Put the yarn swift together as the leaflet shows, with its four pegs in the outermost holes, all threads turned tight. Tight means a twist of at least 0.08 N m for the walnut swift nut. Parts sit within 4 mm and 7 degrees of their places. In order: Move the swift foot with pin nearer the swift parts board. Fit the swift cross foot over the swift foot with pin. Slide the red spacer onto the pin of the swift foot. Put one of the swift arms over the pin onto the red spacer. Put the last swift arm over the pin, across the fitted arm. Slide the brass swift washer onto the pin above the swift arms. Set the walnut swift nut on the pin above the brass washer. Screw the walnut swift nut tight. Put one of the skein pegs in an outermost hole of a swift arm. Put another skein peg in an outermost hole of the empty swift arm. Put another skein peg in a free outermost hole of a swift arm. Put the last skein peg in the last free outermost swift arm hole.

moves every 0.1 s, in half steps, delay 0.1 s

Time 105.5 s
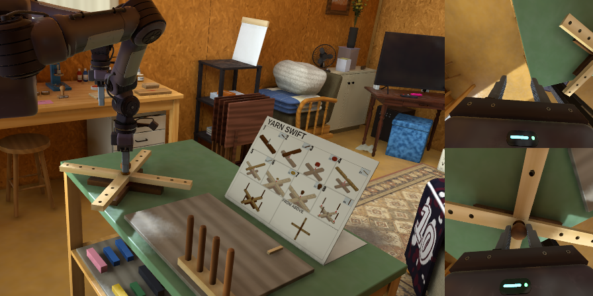C521 R432648559500600500516500401031e451526507 L392617635500600500528500404052e322531621

hold
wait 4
R499500496500522500500
R499502496500560500500
R499502496500584500500
R497504496502592500500
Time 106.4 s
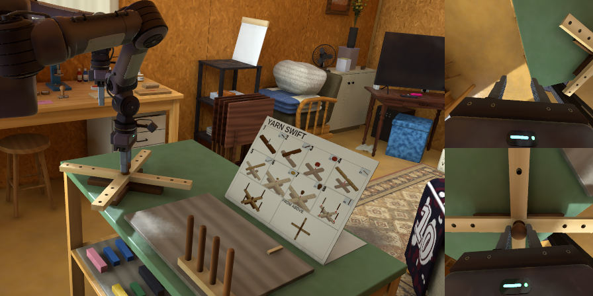C521 R432648559500600500486500401031e453528506 L392617635500600500528500404052e322531621

R497504496502594500500
R497502496500594500500
R498504498500592500500
R500504498502592500500
R500502498502594500500
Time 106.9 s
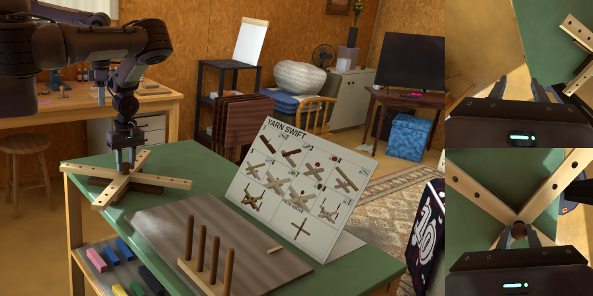C521 R432648559500600499414500449031e457537503 L392617634500600500528500404052e322531621

R500502498502594500500
R500502498502592500500
R500504498502592500500
R500502498502594500500
R500502498502594500500
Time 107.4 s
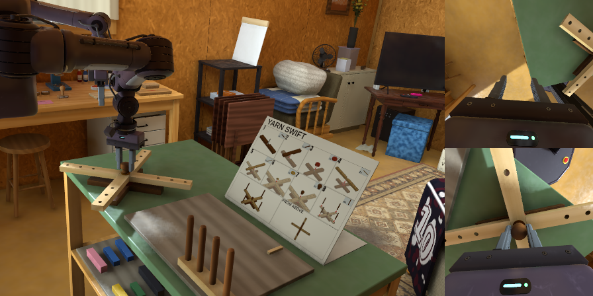C521 R431648559500600500406500535031e460546499 L392617634500600500528500404052e322531621

R500502498500592500500
R500502498500592500500
R499502496502594500500
R499502496502594500500
R500502498500594500500
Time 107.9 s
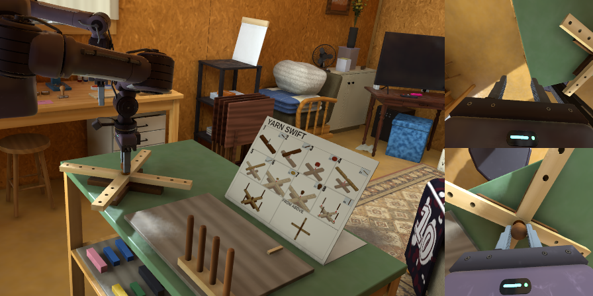C521 R431648559500600500478500598031e461556495 L392617635500600500528500404052e322531621

R500504498500592500500
R499502496502592500500
R499502496502594500500
R499504496500594500500
R499504496500592500500
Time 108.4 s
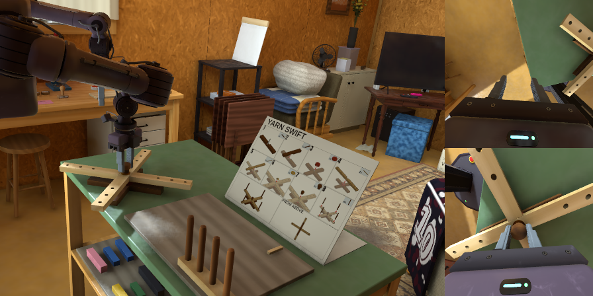C521 R432648559500600500562500578031e460563493 L392617635500600500528500404052e322531621

R499502496500592500500
R499502496500592500500
R499504496502594500500
R499504496502594500500
R499502496500592500500
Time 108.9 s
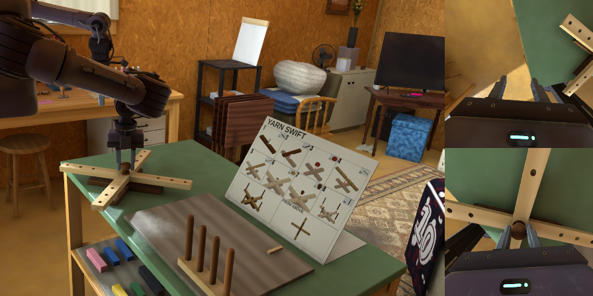C521 R432648559500600500600500500031e458569492 L392617635500600500528500404052e322531621

R499502496500592500500
R499502496500592500500
R499502496500564500500
R497502496500526498500
hold
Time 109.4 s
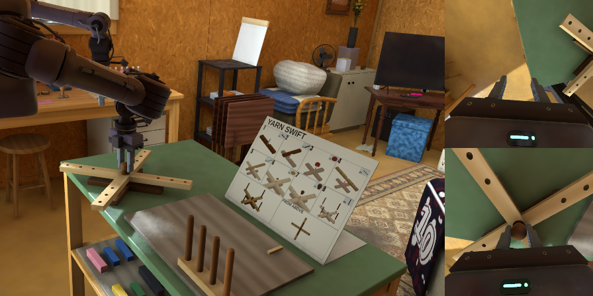C521 R432648559500600500580500440031e458568492 L392617635500600500528500404052e322531621

R497502496500500500500
R500498498500500500500
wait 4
R500498498500500500512
hold
hold
hold
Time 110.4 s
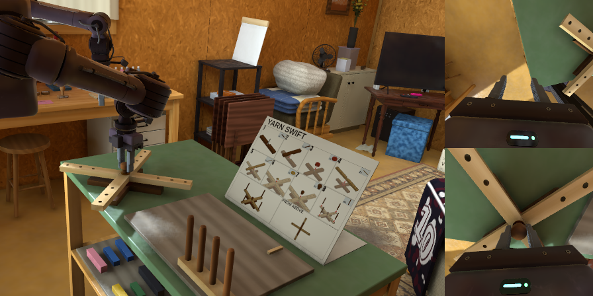C521 R432648559500600500580500439043e458568492 L392617635500600500528500404052e322531621

hold
hold
R499500494500492500500
R497498494500476500500e505482505
R497498496502450500500e511452514
R500498498500418500500e510430523
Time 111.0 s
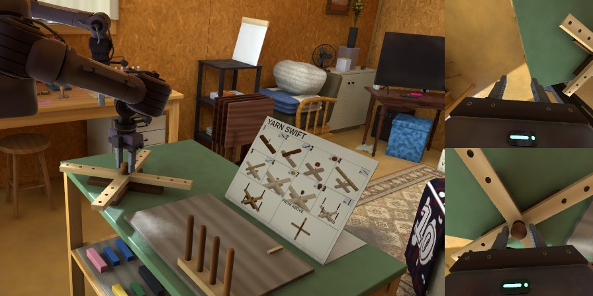C521 R431648559500600500587500451043e460563493 L392617635500600500528500404052e322531621

R499498496500400500500e504438524
R499498496500396500500
R499498496500394500500
R499498496500394500500
R500498498500394500500
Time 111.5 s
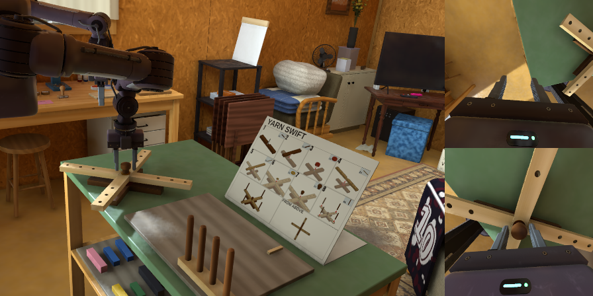C521 R431648559500600500590500544043e461551497 L392617635500600500528500404052e322531621

R500498498500392500500e493466518
R499500496500394500500
R500498498500394500500
R500498498500394500500e489468518
R499498496500394500500
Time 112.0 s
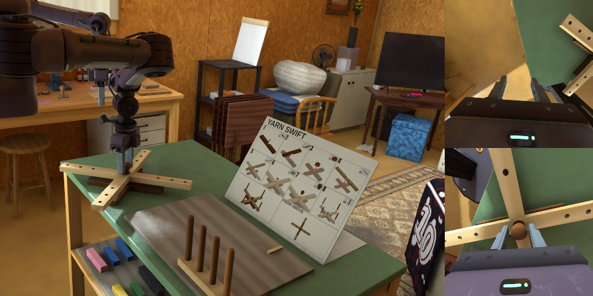C521 R431648559500600500508500600043e459542501 L392617635500600500528500404052e322531621

R499498496500394500500
R500498498500394500500e485466517
R500498498500394500500
R500498498500394500500
R500498498500394500500
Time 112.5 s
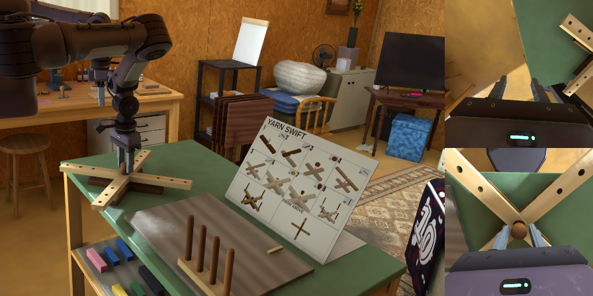C521 R431648559500600500418500558043e455532505 L392617635500600500528500404052e322532621

R501498496500394500500e488484510
R499498496500394500500e495498505
R499500496500394500500e498500502
R499500496500394500500e498502502
R500498498500394500500e498506502
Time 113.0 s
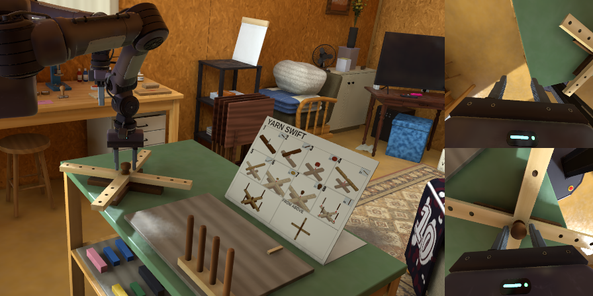C521 R431648559500600500409500460043e453529506 L392616635500600500528500404052e322531621

R500498498500394500500e500502500
R499498496500394500500e498502502
R499498496500394500500e498502502
R500500498500394500500
R500500498500418500500
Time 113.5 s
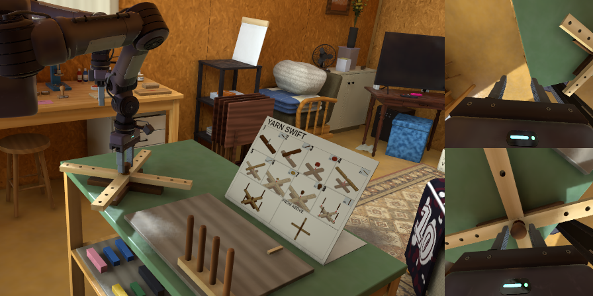C521 R431648559500600500488500401043e453528507 L392617635500600500528500404052e322531621

R500498498500462500500
R499498496500492500500
R499498496
R500498498500500500460
R500498498500500500460
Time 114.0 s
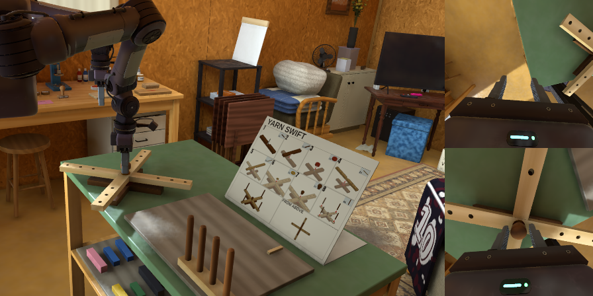C521 R431648559500600500515500401043e451526507 L392617635500600500528500404052e322531621

R499498496500502500460
hold
R500500498500500500460
R500500498500500500490
R499500496500500500490
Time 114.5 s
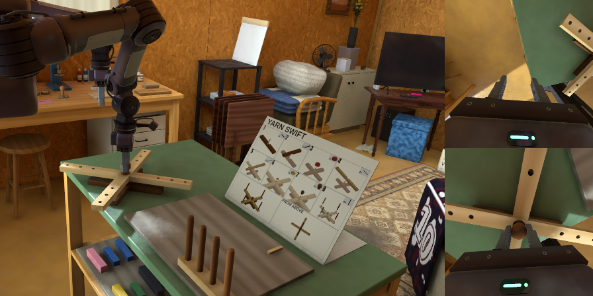C521 R431648559500600500515500401031e451526508 L392617635500600500528500404052e322531621

R499500496500500500490
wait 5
R499500496500520500500
R499502496502558500500
R499504496502584500500
R500506498500590500500
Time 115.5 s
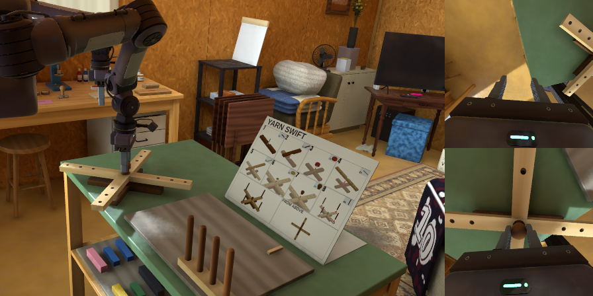C521 R431648559500600500485500401031e454530506 L392617635500600500528500404052e322531621

R500506498500592500500
R499506496502592500500
R499506496502592500500
R499506496502592500500
R499506496502592500500
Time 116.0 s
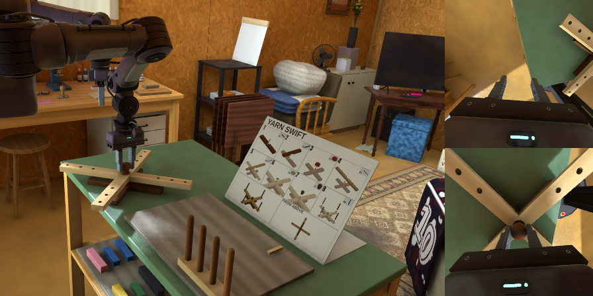C521 R431648559500600500414500448031e458539502 L392617635500600500528500404052e322531621

R499504496500592500500
R499506496500592500500
R499506496502592500500
R499506496502592500500
R499504496500592500500
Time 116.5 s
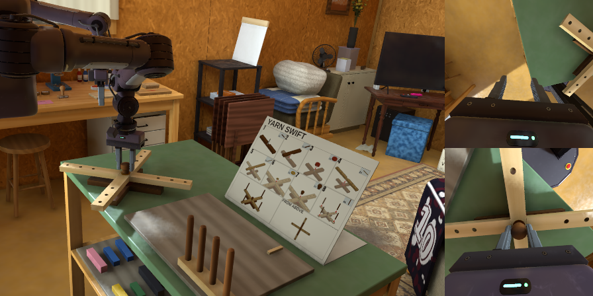C521 R432648559500600500403500525031e460546499 L392617634500600500528500404052e322531621

R499506496500592500500
R499506496500592500500
R499506496500592500500
R499506496500592500500
R499506496502592500500
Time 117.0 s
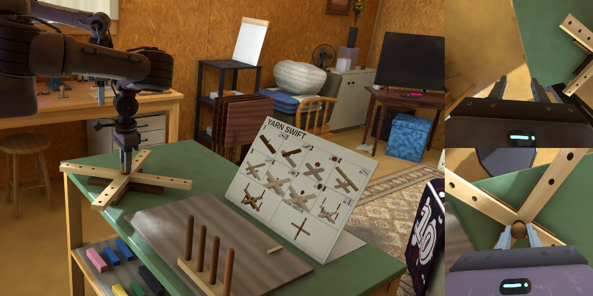C521 R432648559500600500466500594031e460556496 L392617634500600500528500404052e322531621

R499506496502592500500
R499506496500592500500
R499506496500592502500
R499506496502592500500
R499506496500586500500
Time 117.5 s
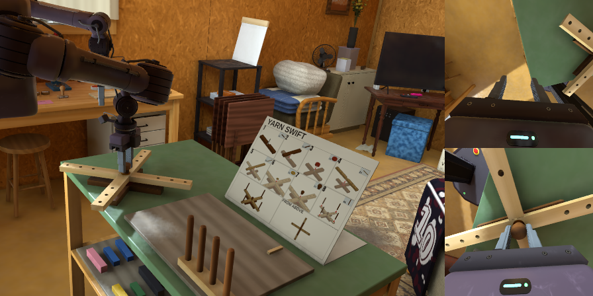C521 R432648559500600500551500586031e460563493 L392617635500600500528500404052e322531621

R499506496500576500500
R499506496502568500500
R499506496502566500500
R499506496500554500500
R499506496500534500500
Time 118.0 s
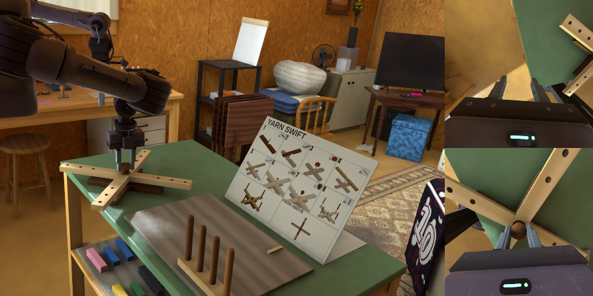C521 R432649559500600500594500535031e458567492 L392617635500600500528500404052e322531621

R499506496500520500500
R499506496500516500500
R499506496500516500500
R499508496500518500500
R499508496500518500500
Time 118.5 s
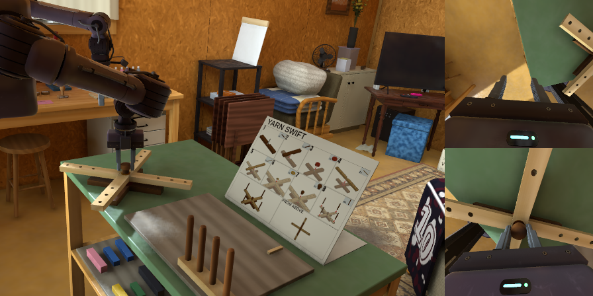C521 R432649559500600500598500518031e458568492 L392617635500600500528500404052e322531621

R499506496500516500500
R499506496500512500500
hold
R499506496500504500500
hold
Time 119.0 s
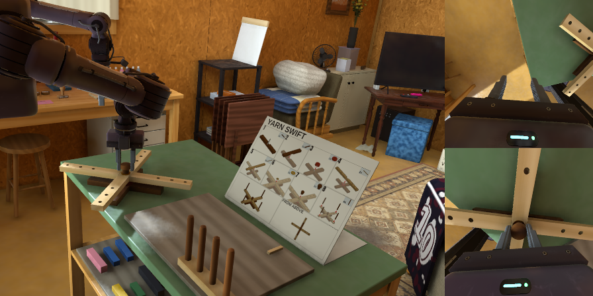C521 R432649559500600500600500507031e458569492 L392617635500600500528500404052e322531621

hold
R499506496500504500500
R499506496500510500500
R499506496500514500500
R499508496500514500500
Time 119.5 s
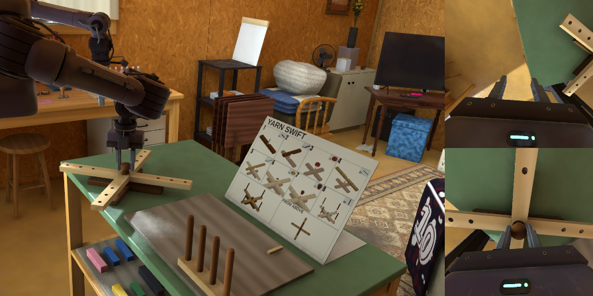C521 R432649559500600500600500501031e458569492 L392617635500600500528500404052e322531621

R499508496500514500500
R499508496500514500500
R499506496500512500500
hold
hold
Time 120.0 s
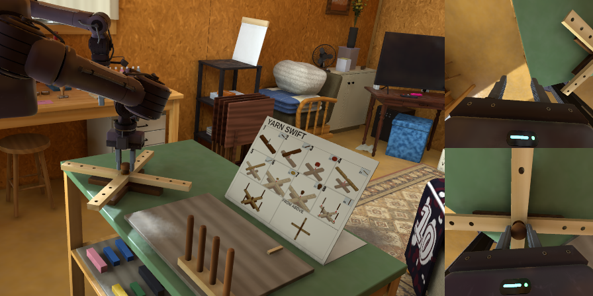C521 R432649559500600500600500493031e458569492 L392617635500600500528500404052e322531621

R500498498500500500500
hold
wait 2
R500498498500500500518
hold
hold
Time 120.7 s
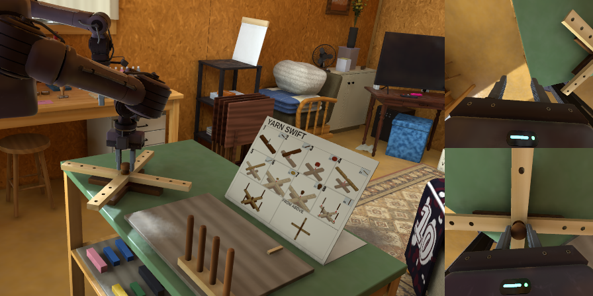C521 R432649559500600500600500493031e458568492 L392616635500600500528500404052e322531621

hold
hold
R499500496
R499498496
R499490496502502500500e505486503
R499480496e510468508
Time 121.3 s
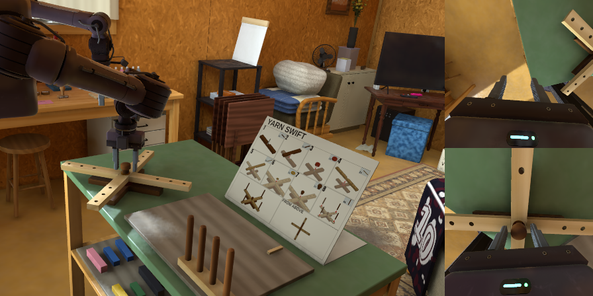C521 R432648559500600500600500492049e459567492 L392617635500600500528500404052e322531621

R504458489e517450505
R509434480500500500487e524432498
R523434459e534424475
R539450438e540422452
R551472422e539422436
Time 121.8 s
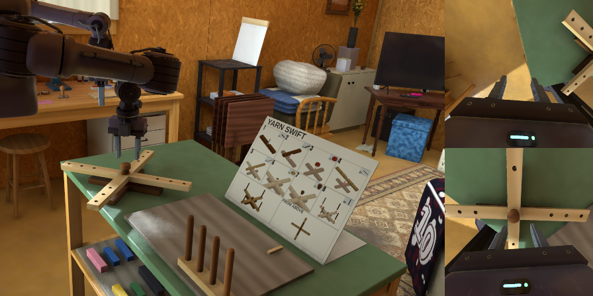C521 R437634551500600501600500492049e467548486 L392617635500600500528500404052e322531621

R557494410e535438424
R563504411498498500500e529470415
R570504418e523490412
R575504423e516492412
R580504424
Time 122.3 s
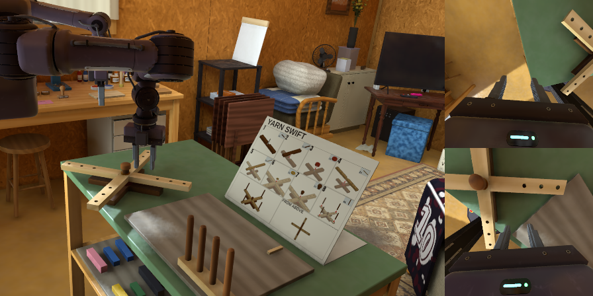C521 R453634530500600500600500493036e474540466 L392616634500600500528500404052e322532621

R582502426500498500500
R583502430
R583500432
R585500431
R583498430500498500500e489492451
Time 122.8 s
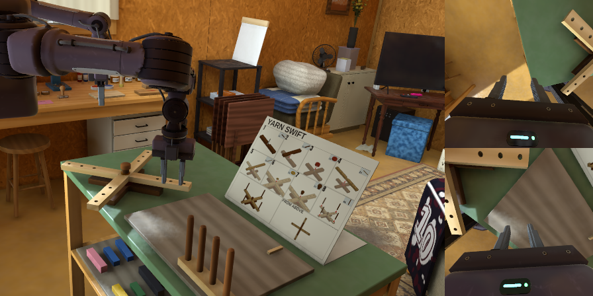C521 R479634508500600500600500494036e473538440 L392617634500600500528500404052e322531621

R580496428e489486453
R575492423
R568492416
R561490411500498498500
R554486407
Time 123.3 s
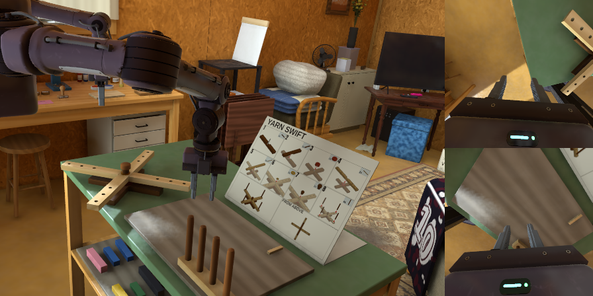C521 R498633489500600501600500495036e469536428 L393617634500600500528500404052e322531621

R543482403
R533478400
R522474398498498500500
R516474397
R511474394
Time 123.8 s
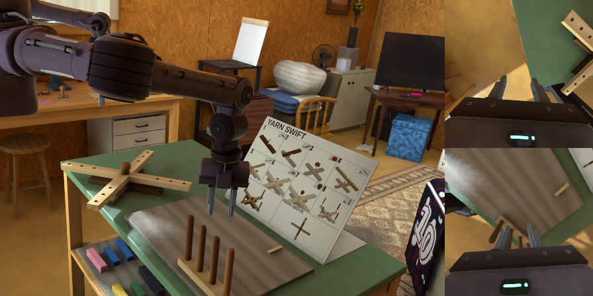C521 R509627458500600500600500497036e458537408 L393616634500600500528500404052e322531621

R509474395
R507478397500498500500
R510480399
R507488415
R503498438
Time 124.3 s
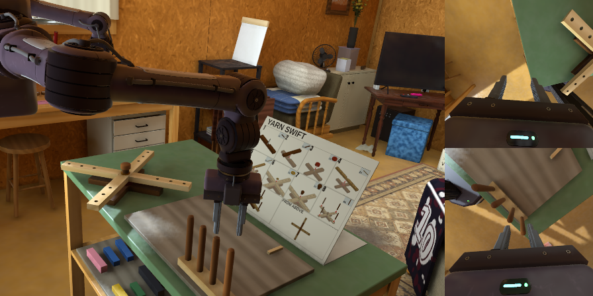C521 R511621431500600501600500498036e447539397 L393616634500600500528500404052e322531621

R502508465
R500514488
R500510498
R498502500
hold
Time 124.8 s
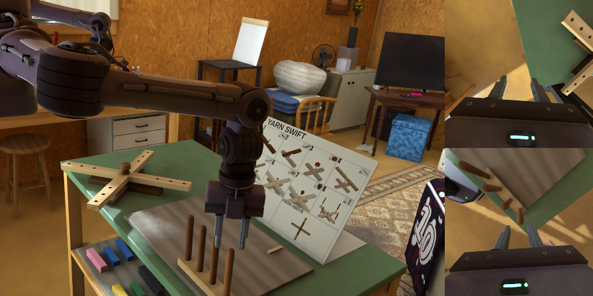C521 R512624426500600500600500498036e447539396 L393616634500600500528500404052e322531621

hold
hold
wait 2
R496498503
R494498503
hold
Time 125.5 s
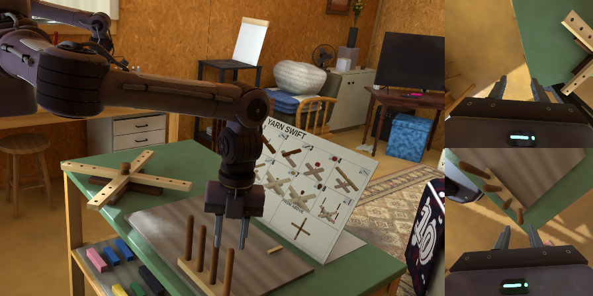C521 R512624426500600500600500498036e447539396 L393616634500600500528500404052e322531621

hold
R503510506500498500500
R510524510
R508542509500498500500
R503558506
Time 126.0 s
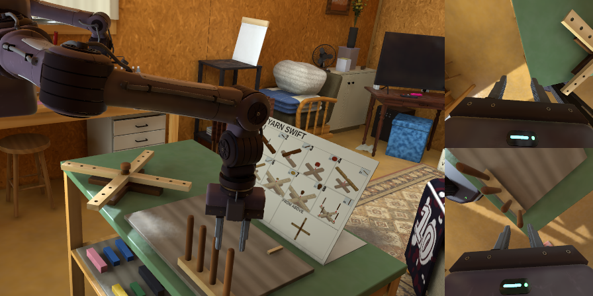C521 R513628428500600500600500499036e449539398 L393616634500600500528500404052e322531621

R498560502
R496552499
R498538498
R498524498
R498510500
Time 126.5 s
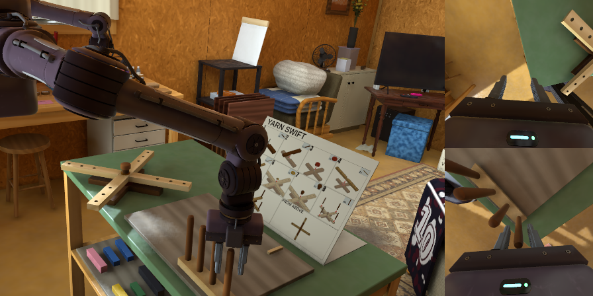C521 R513643428500600500600500499036e452541401 L393616634500600500528500404052e322531621

hold
hold
R496498501500500500464
hold
hold
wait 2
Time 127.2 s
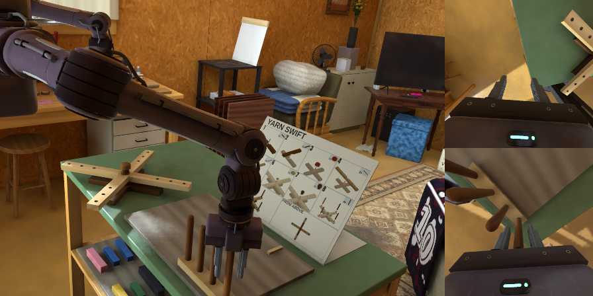C521 R513643428500600500600500499025e452541401 L393616634500600500528500404052e322531621

hold
hold
hold
R498486498
R498470500
R499446504
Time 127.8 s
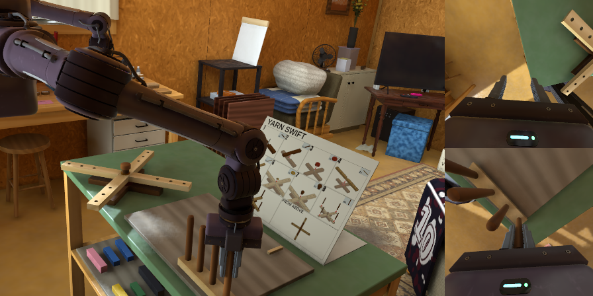C521 R513642428500600500600500499015e452541401 L393616634500600500528500404052e322531621

R500426510
R505418526
R511424547
R517446568498500500500
R518468584e544482551
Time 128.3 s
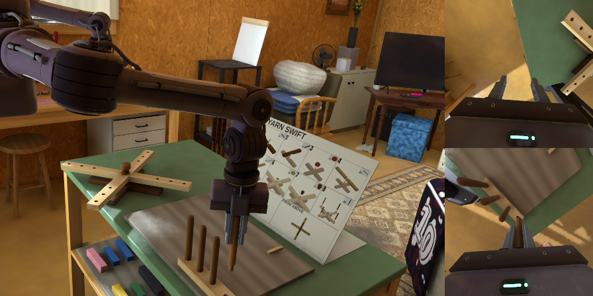C521 R516622436500600500600500499015e454538403 L392616634500600500528500404052e322531621

R507486594e542482549
R492494599e538484552
R478498600e534482551
R471498599e529478548
R467500596e527486548
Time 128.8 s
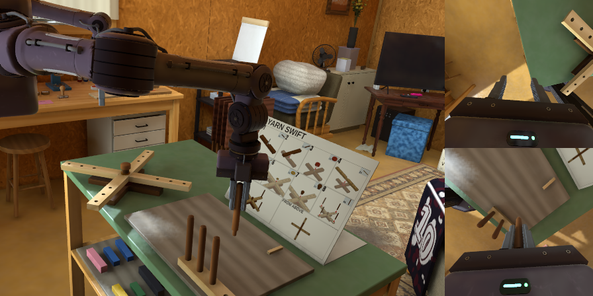C521 R515620463500600499600500499015e463533416 L393616634500600500528500404052e322531621

R465502596e529490556
R461504595e528482562
R461502595e524480563
R461500595e522488565
R460502593
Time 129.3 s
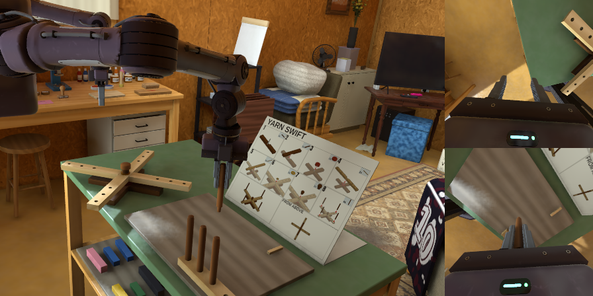C521 R506621488500600499600500499015e469529428 L393617634500600500528500404052e322531621

R458504593
R458504593
R460502593e509486584
R460504591e504482587
R458502593e500496587
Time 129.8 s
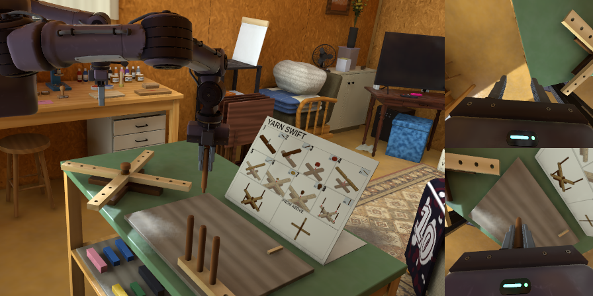C521 R494622517500600499600500499015e474527453 L393616634500600500528500404052e322531621

R456504592e496508588
R455508590e490514591
R457512585e485514586
R463518574
R474522556
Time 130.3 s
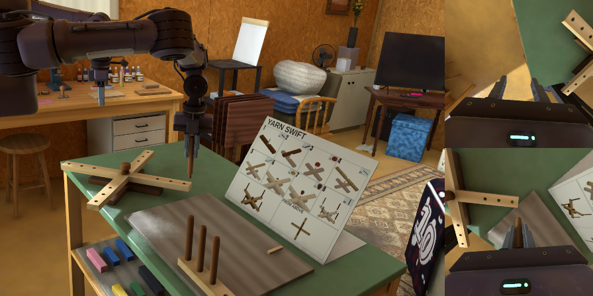C521 R483625543500600499600500499015e471530476 L392617635500600500528500404052e322531621

R485526527
R493524507
R499522496
R501516496
hold
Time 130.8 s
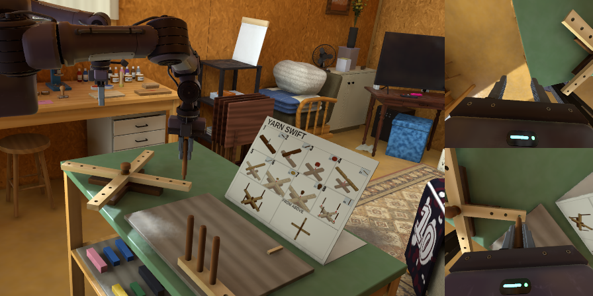C521 R480632549500600499600500499015e470534481 L392616634500600500528500404052e322531621

R498500498
hold
hold
hold
hold
R499500494
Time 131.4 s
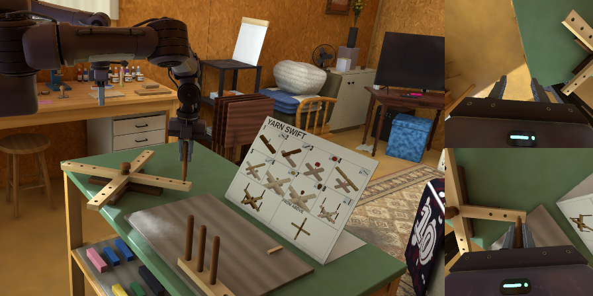C521 R480632549500600499600500499015e470534481 L392617635500600500528500404052e322531621

R501500492
hold
hold
hold
R500502498
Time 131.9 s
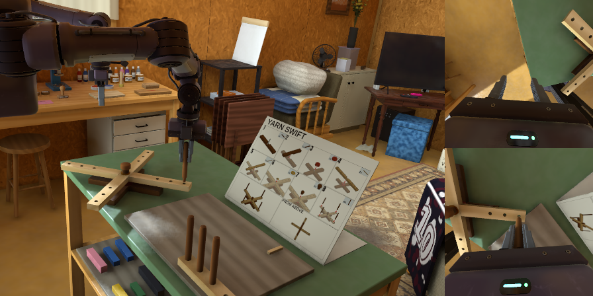C521 R480633548500600499600500499015e470534481 L392617635500600500528500404052e322531621

R500506500
R500510498
R500512498
R497516496
R497516496
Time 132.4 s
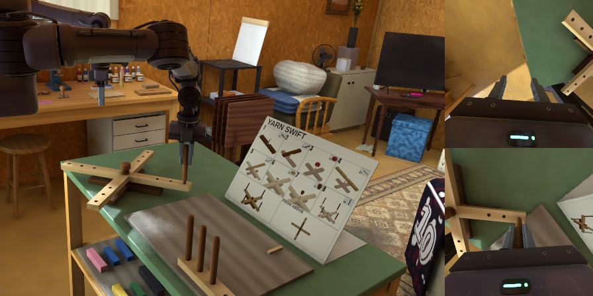C521 R480636549500600499600500499015e470536482 L392617635500600500528500404052e322531621

R499514494
R499510492
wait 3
R499498496500500500521
hold
hold
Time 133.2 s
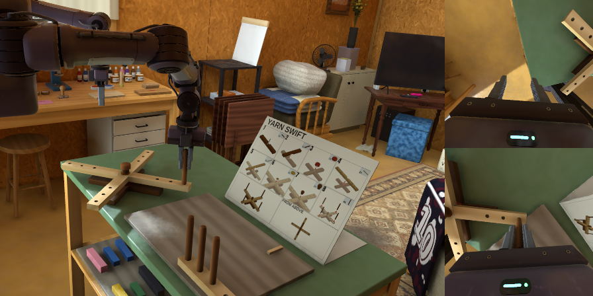C521 R480638548500600499600500499015e470538481 L392617635500600500528500404052e322531621

hold
hold
hold
R500492498
R500480498
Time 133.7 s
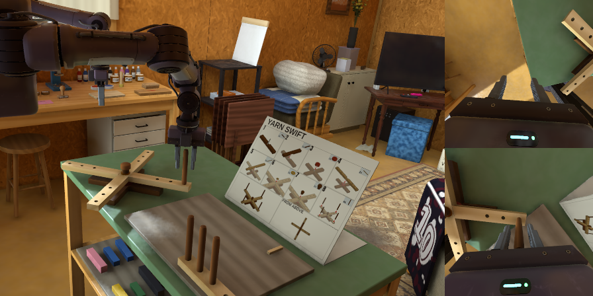C521 R480638548500600499600500499036e470537481 L392617635500600500528500404052e322531621

R497456494
R499430492e501460492
R501412482e502444477
R500404467e500432467
R502410447500500500500e501434449
